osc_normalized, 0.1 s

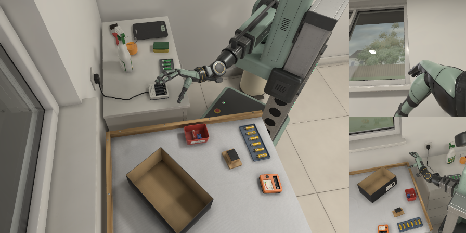R 172 681 337, 12 92 -38, 62 23 75, 96, tips 15 -12 123, 21 106 124, 4 106 125, -13 107 122. Camera -247 1229 1129, 34 -47 -81, -81 -58 0

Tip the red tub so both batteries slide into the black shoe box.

[-0.037, -0.017, -0.044, -0.071, -0.063, 0.061, -1.00, 0.000, 0.000, 0.000, 0.000, 0.000, 0.000, 0.000, 0.000, 0.000, 0.000, 0.000, 0.000]
